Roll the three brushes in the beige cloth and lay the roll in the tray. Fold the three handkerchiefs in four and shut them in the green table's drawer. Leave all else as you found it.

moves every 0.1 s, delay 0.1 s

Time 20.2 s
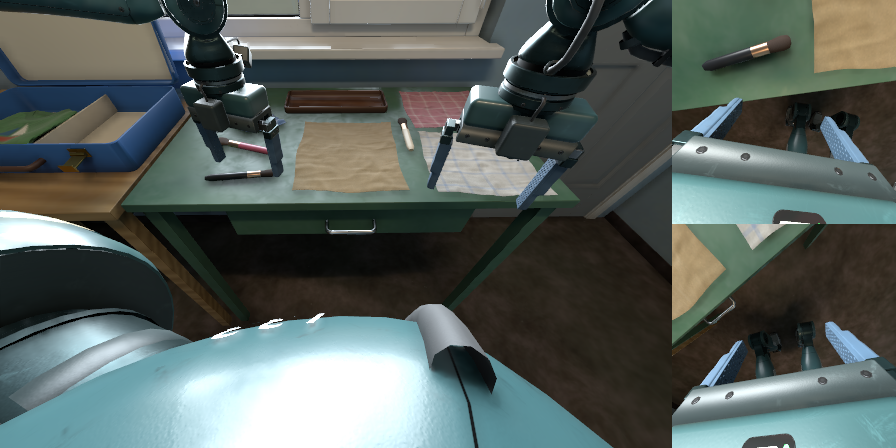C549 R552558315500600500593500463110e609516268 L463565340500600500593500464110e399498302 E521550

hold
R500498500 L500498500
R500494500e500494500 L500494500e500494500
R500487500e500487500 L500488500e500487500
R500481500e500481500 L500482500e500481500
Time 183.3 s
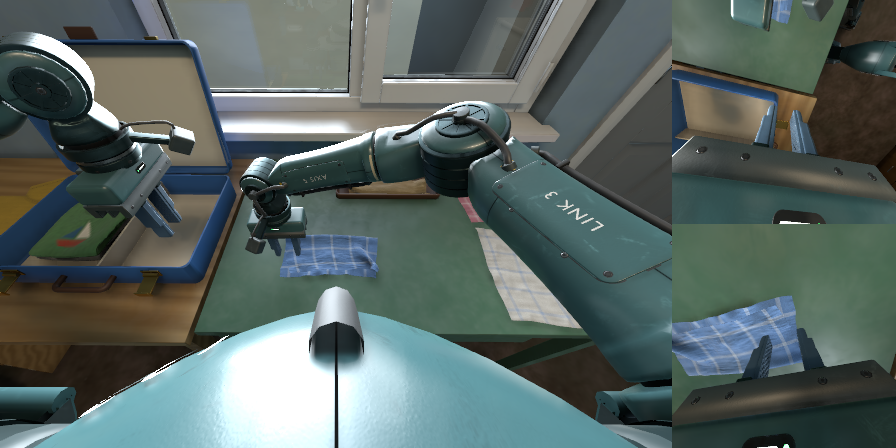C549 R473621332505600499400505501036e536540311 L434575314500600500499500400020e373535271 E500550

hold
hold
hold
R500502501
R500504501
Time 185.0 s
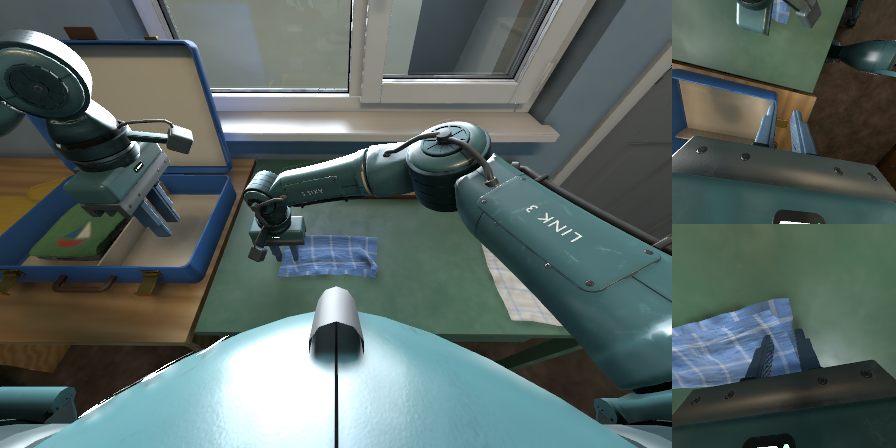C549 R472628333504600500400504501029e535544311 L434575314500600500499500400020e373535271 E500550

R508502500
R506503500500500499494
R505503500
R503502500500500500494
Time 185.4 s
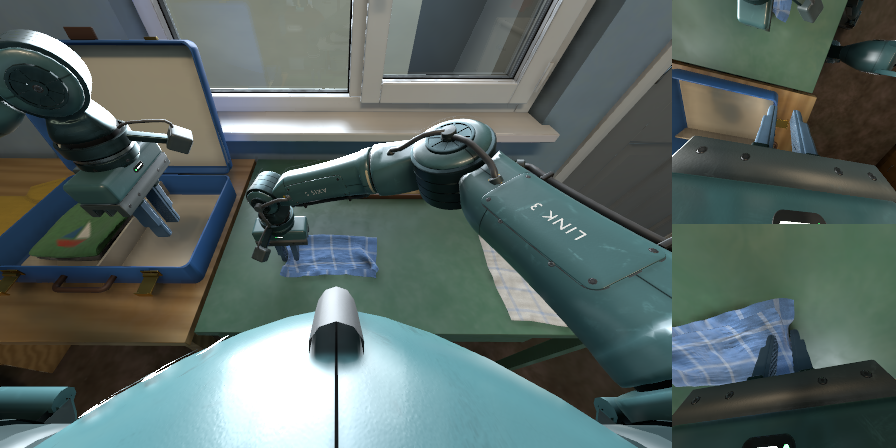C549 R474628333505600500400505501019e536544311 L434575314500600500499500400020e373535271 E500550

hold
R500503500499500500495
hold
R500503500500500500497
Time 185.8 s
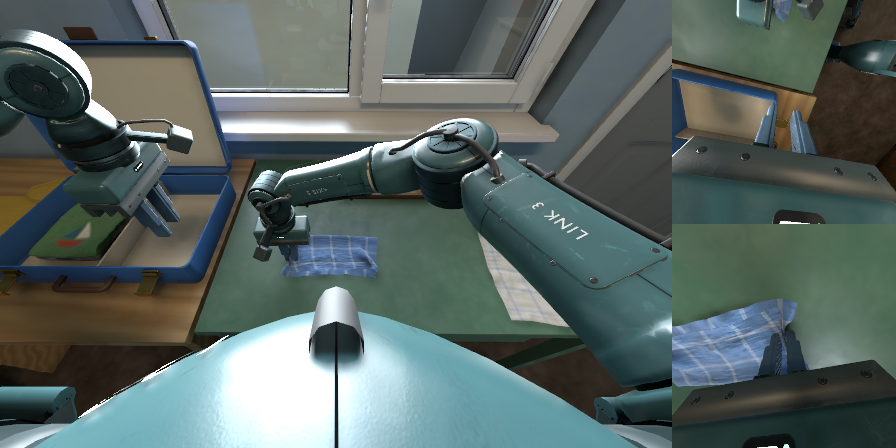C549 R475628333505600500400505501009e536544311 L434575314500600500499500400020e373535271 E500550

hold
hold
R502499500
R503494500500500501497
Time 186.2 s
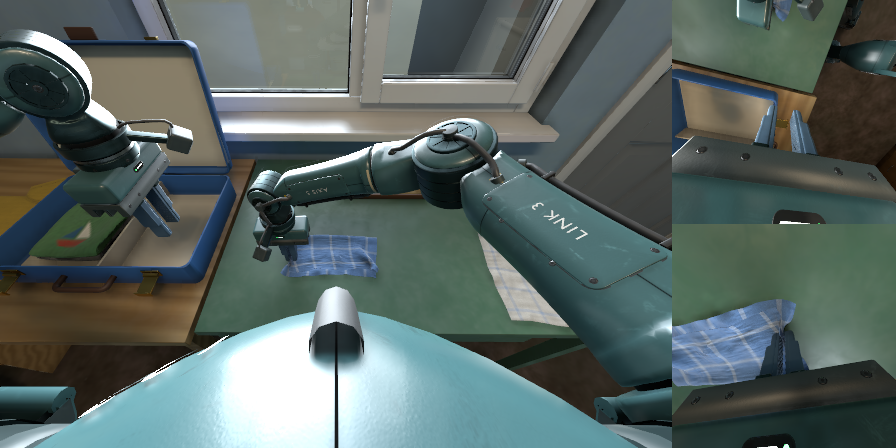C549 R475628333505600500400505501004e537543311 L434575314500600500499500400020e373535271 E500550

R506487500500500502500
R509479500500501503500
R514476501500501505500
R516477501499500508500
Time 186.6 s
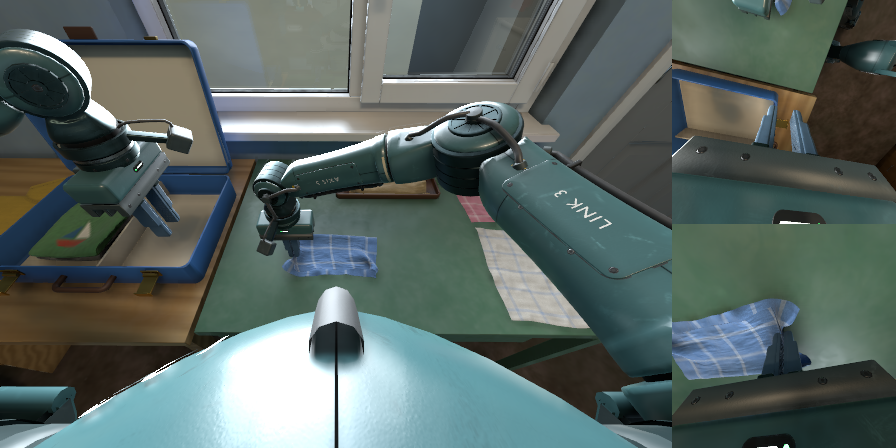C549 R478620333501600500400500501003e545537313 L434575314500600500499500400020e373535271 E500550

R518480500499500510504
R520482500500500511500
R522485500500500512500e546489499
R524489500499500512500 Le500495499
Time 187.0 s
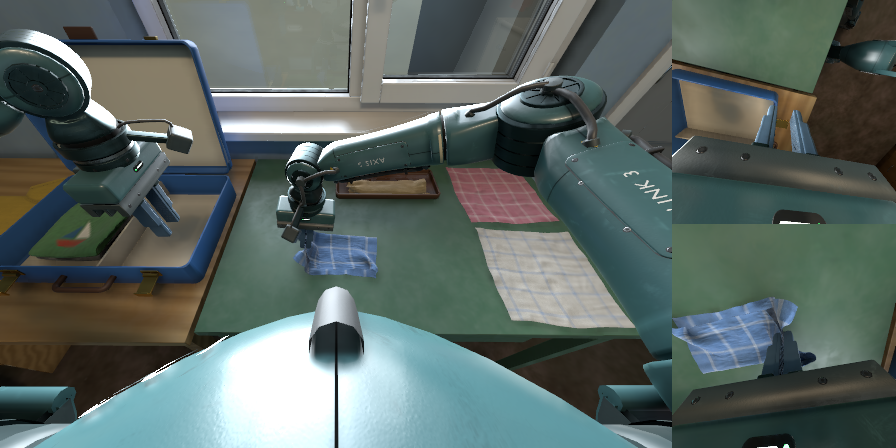C549 R487612333485599501401485501003e563532314 L434575314500600500499500400020e373535271 E500550

R525492500499500512500
R525493500500500511500
R526497500500500511500
R526499501500500512500
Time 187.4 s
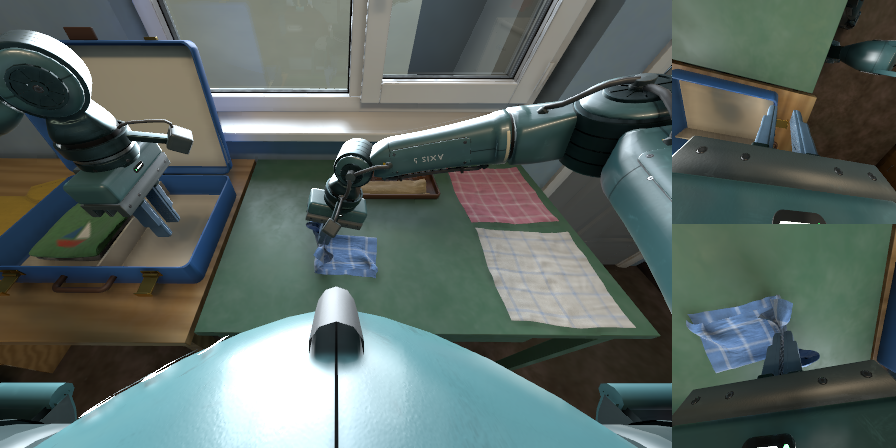C549 R497610333469595501405469501003e582533310 L434575314500600500498500400020e373533271 E500550

R526504501500500512500
R525508501500500511500
R524511501500500511500
R523512501500500511500
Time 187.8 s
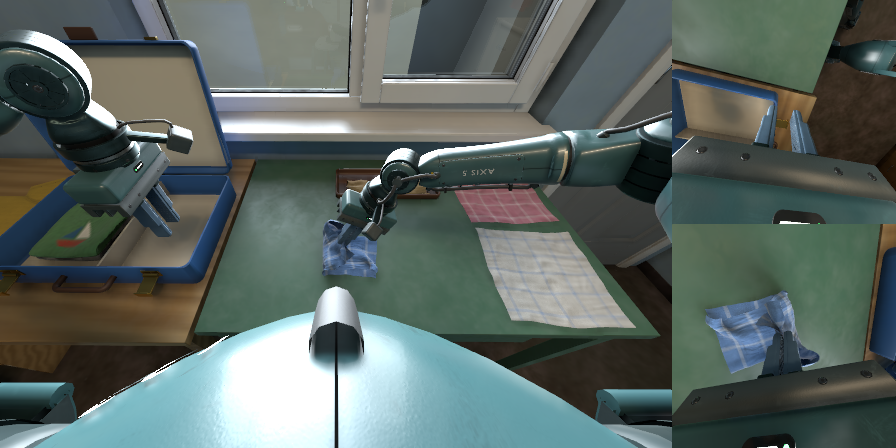C549 R508612333453588501412453501003e598539303 L434575314500600500498500400020e373533271 E500550

R522515501500500510500
R520517501500500509500
R517519501500500509500
R515519500500500509500
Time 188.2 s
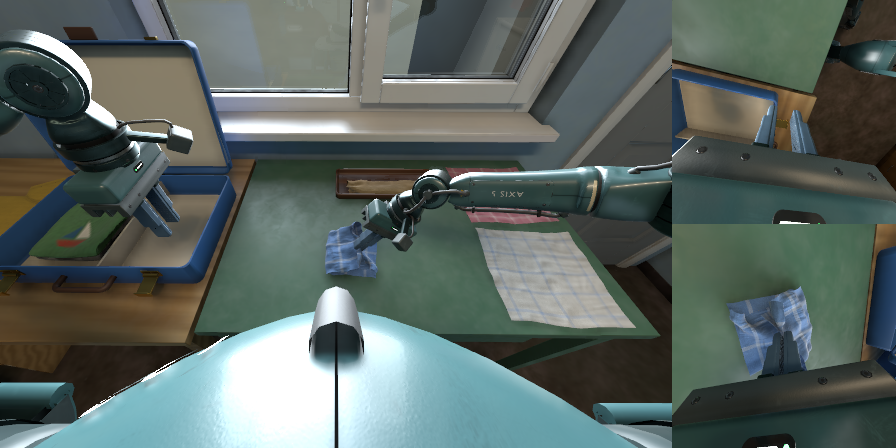C549 R517619334441581501419441501003e607548295 L434575314500600500499500400020e373533271 E500550

R510516500500500506500
R506510500500500504500
R502505501
hold
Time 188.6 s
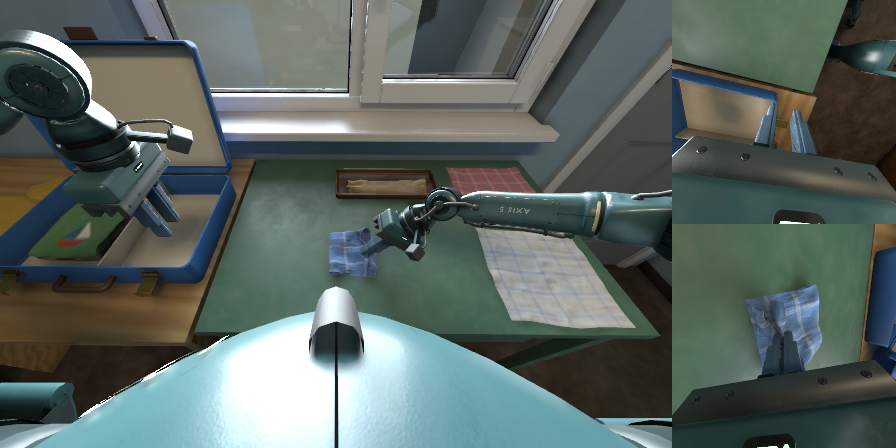C549 R520624334436577501423436501003e610553292 L434575314500600500499500400020e373533271 E500550

hold
hold
R500498499500500500518
R500497499
R500498500
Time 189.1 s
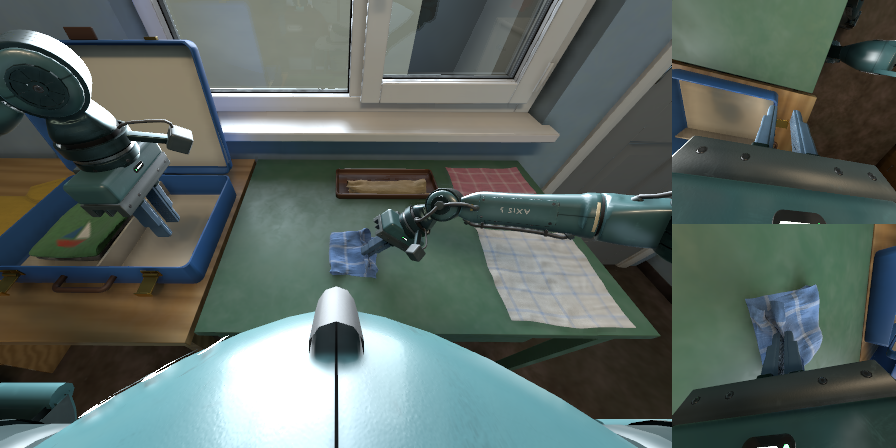C549 R520624333436577501423436501012e610553292 L434575314500600500498500400020e373533271 E500550

hold
hold
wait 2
R504500500
R509500500
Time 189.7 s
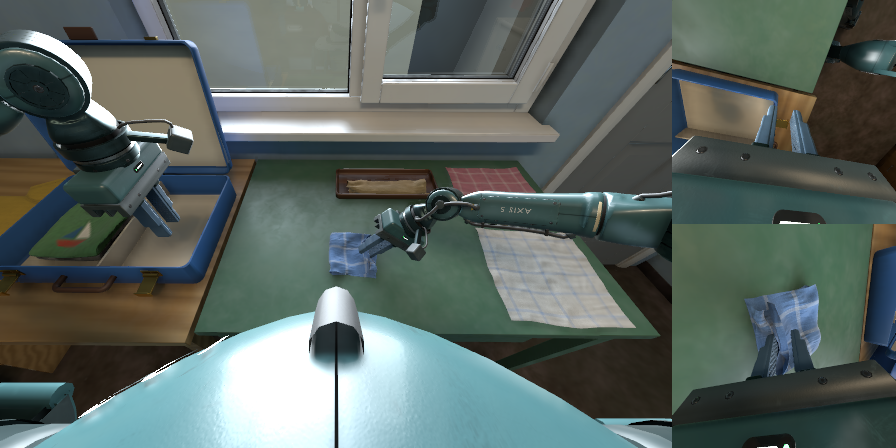C549 R520624334436577501423436501021e610553291 L434575314500600500498500400020e373533271 E500550

R516499500
R522498500
R526496500
R528493500500500498500
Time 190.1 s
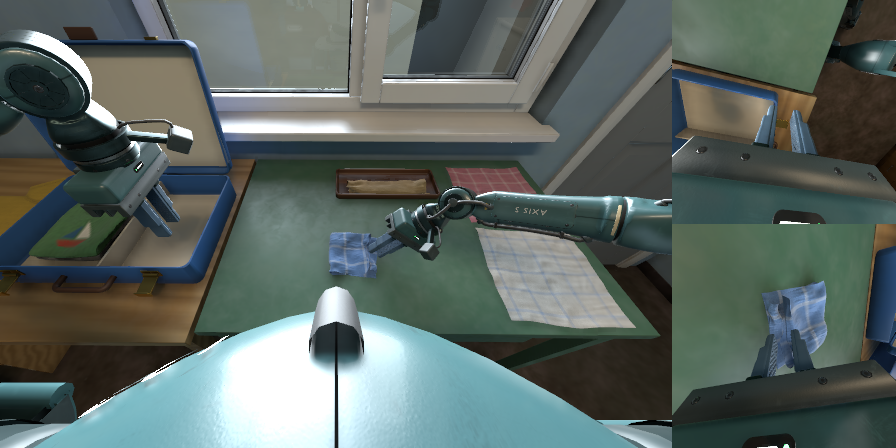C549 R529623333436577501423436501021e615552286 L434575314500600500498500400020e373533271 E500550

R525488500500500494500
R521483500500500489500
R517480499499500486500
R514479499499500485500
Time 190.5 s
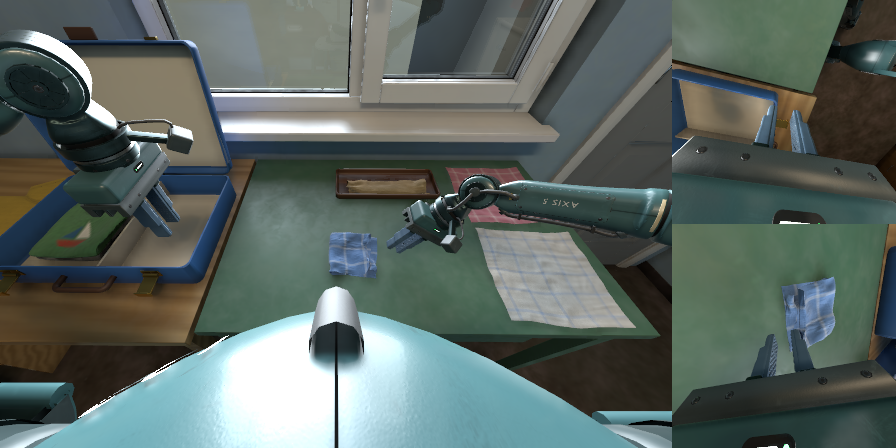C549 R538616333447585501415447501021e618545284 L434575314500600500499500400020e373533271 E500550

R510484499500500488500e498479505
R506490499500500492500e498485504
R503495500e498495502
hold
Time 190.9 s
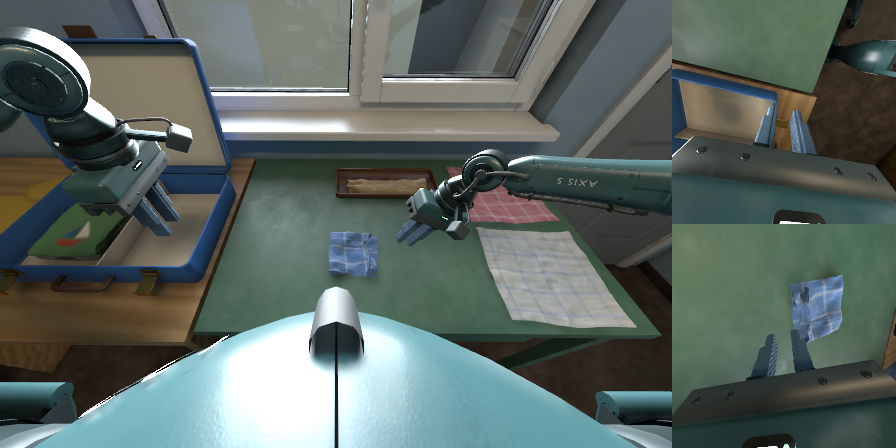C549 R541611333458591501409458501021e618539285 L434575314500600500499500400020e373533271 E500550

hold
hold
hold
B500499500
B499496500
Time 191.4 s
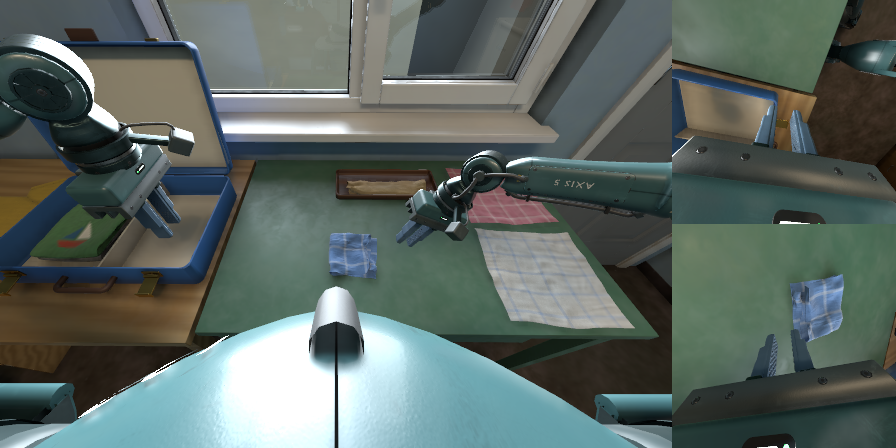C549 R541612333458591500409458502021e618540285 L434576314500600500498500400020e373534271 E500550

B499493500
B498490500
R500500500 B498488500
B497485500
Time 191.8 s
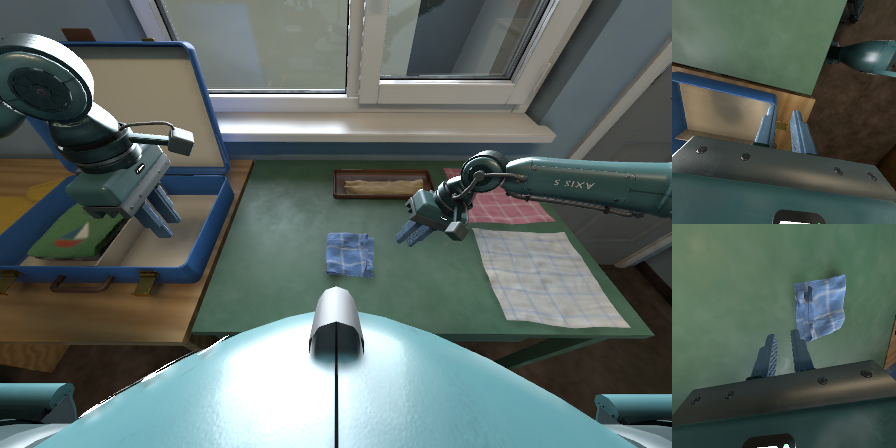C549 R541612333458591500409458502021e619540285 L434576314500600500498500400020e374534271 E500550

B497482500
B497479500
B496477501
B495475501
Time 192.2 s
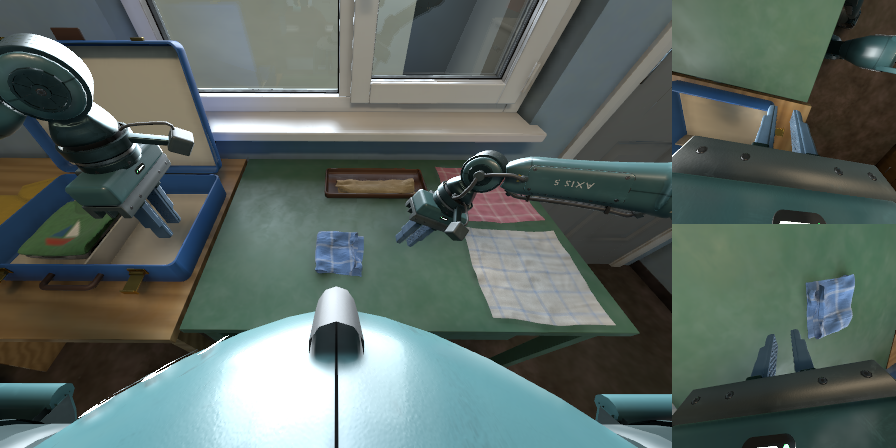C549 R541612333458591500409458502021e619540285 L434576314500600500498500400020e374534271 E500550

B495473500
B495471500
B495469500
B494467500
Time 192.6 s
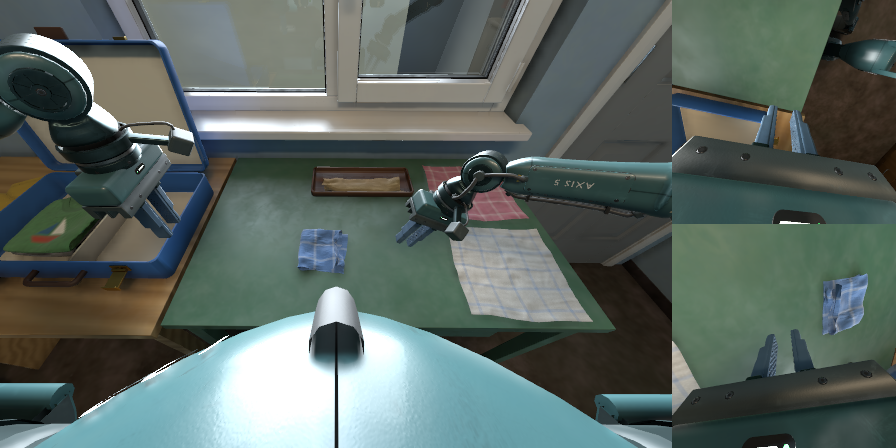C549 R541612333458591500409458502021e620540285 L434576314500600500498500400020e375534271 E500550

B494465500
B494463501
B494462501
B493462500
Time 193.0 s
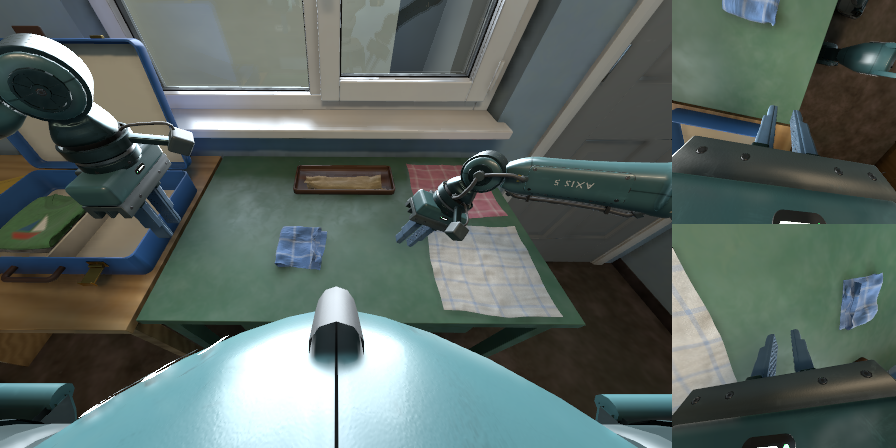C549 R541612333458591500409458502021e620540285 L434576314500600500498500400020e375534271 E500550

B493461500
B493460500
B493459501
B493458501
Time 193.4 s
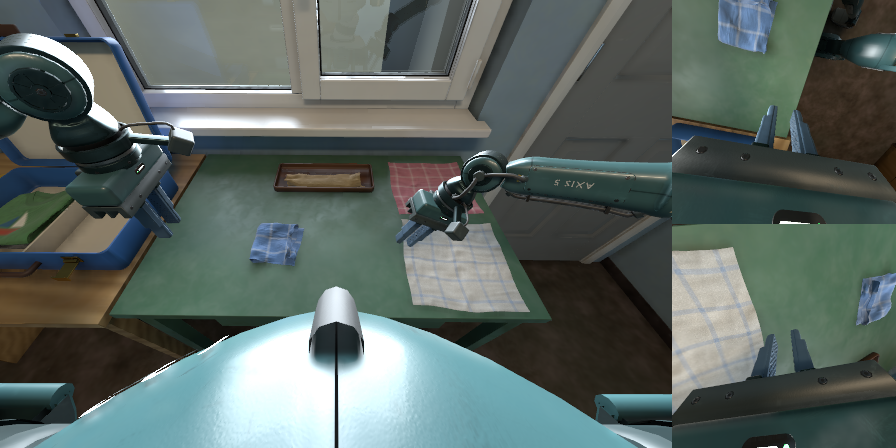C549 R541612333458591500409458502021e620540285 L434576314500600500498500400020e375534270 E500550

B493458500
B493459500
B492459500
B493460501
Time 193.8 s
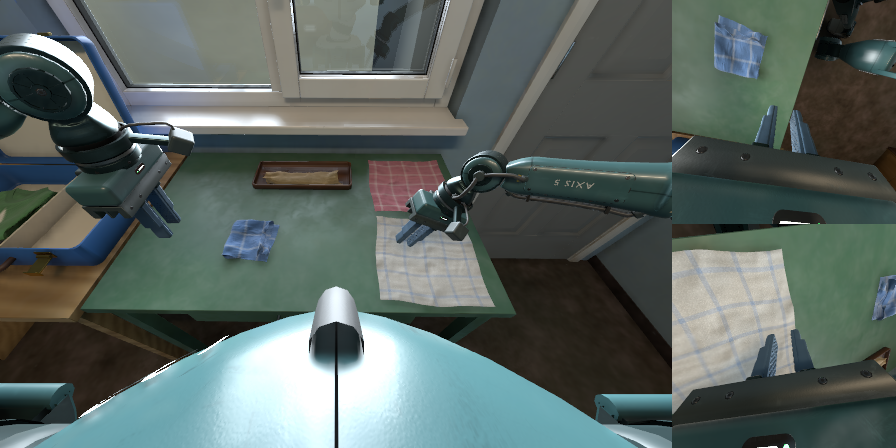C549 R541612333458591500409457502021e620540285 L434576314500600500498500400020e375534270 E500550

B493460500
B493461500
B493462500
B494463501
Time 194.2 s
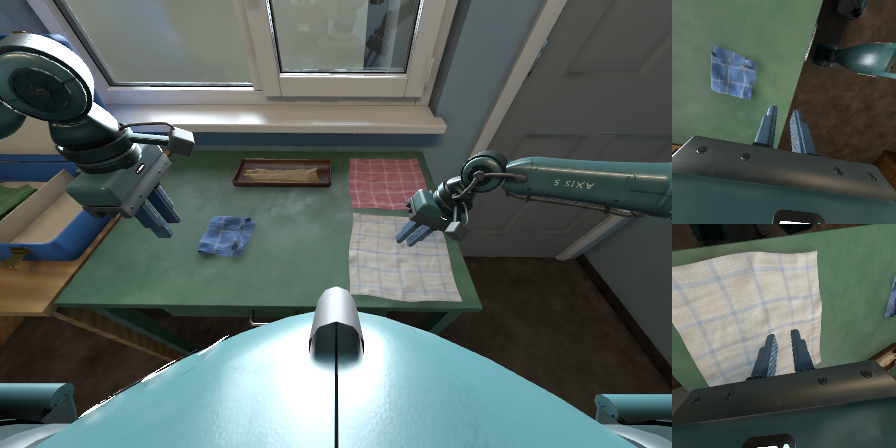C549 R541612333457591500409457502021e620540285 L434576314500600500498500400020e375534270 E500550

B494465501
B494467500
B494468500
B495470500
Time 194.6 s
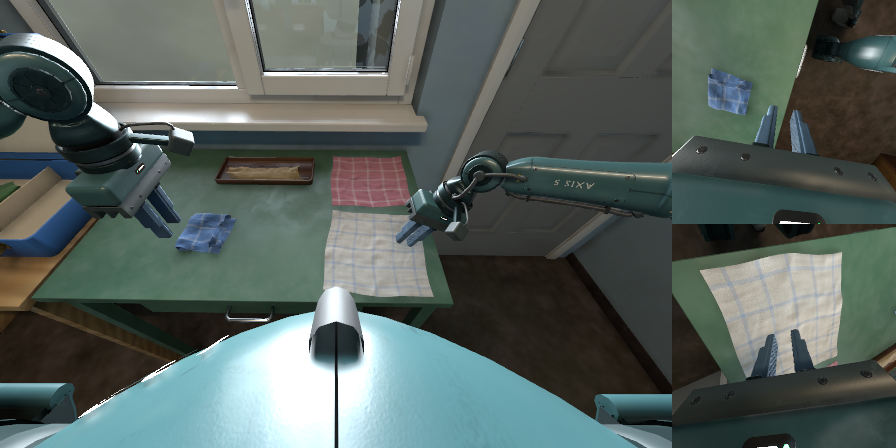C549 R541612333458591500409458502021e620540285 L434576314500600500498500400020e375534271 E500550

B495472501
B496474500
B496476500
B496479500
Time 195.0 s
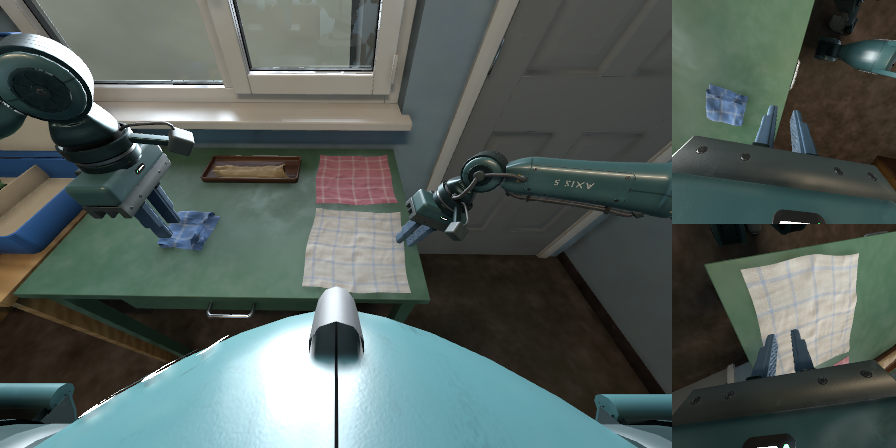C549 R541612333458591501409458502021e619540285 L434576314500600500498500400020e374534271 E500550

B497482501
B497484500
B498486500
B498489500
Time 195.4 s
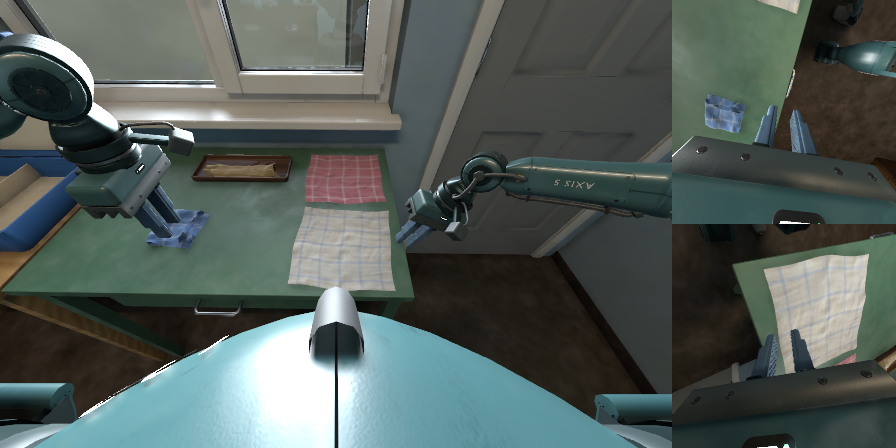C549 R541612333458591500409458502021e619540285 L434576314500600500498500400020e374534271 E500550

B499492500
B499495500
hold
hold
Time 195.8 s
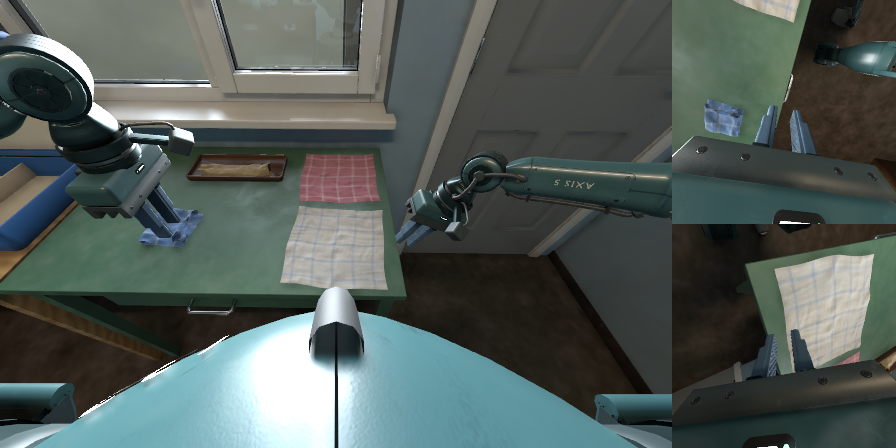C549 R541612333457591500409457502021e618540285 L434576314500600500498500400020e373534271 E500550

hold
R499500502501498499515 L503501503500500500516
R499500504502495499500 L506502508
R498500509504491498500 L511505514
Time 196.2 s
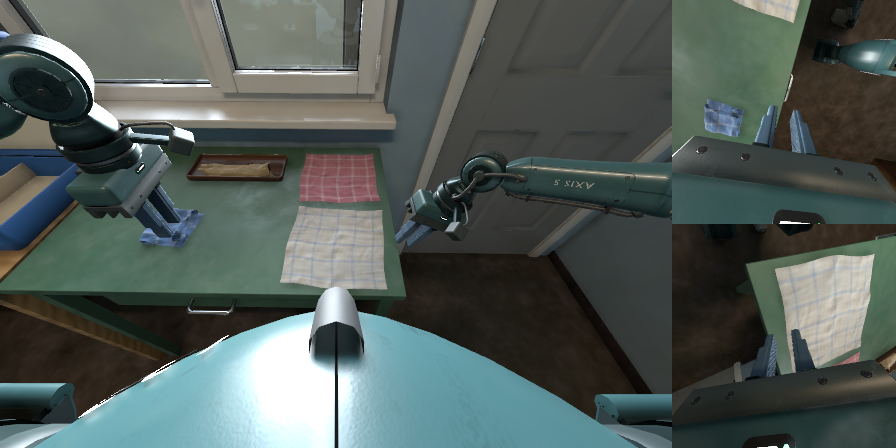C549 R541612333458591500409458499031e617540286 L435576315500600500499500400025e374534273 E500550

R497501512505488496500 L515508520
R496500514505486495500 L518509523499501500500
R496500515506485495500 L518510524
R496500515506484496500 L518512524
